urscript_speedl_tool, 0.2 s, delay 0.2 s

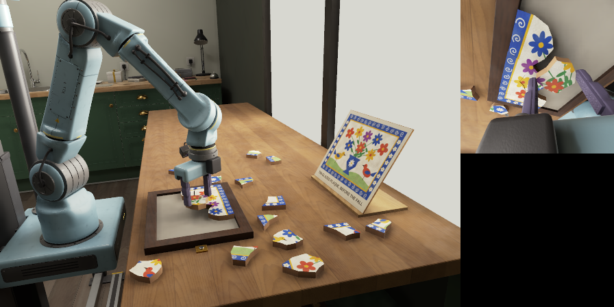R -78 340 764, 0 100 0, -66 0 -75, 56. Base. Camera 397, -2 30 95, 100 5 0

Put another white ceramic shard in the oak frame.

speedl(in_tool([0.003, 0.000, 0.000, 0.00, 0.00, 0.04]), a=5)
rq_move(90)
set_base([0.000, 0.000, 0.00])
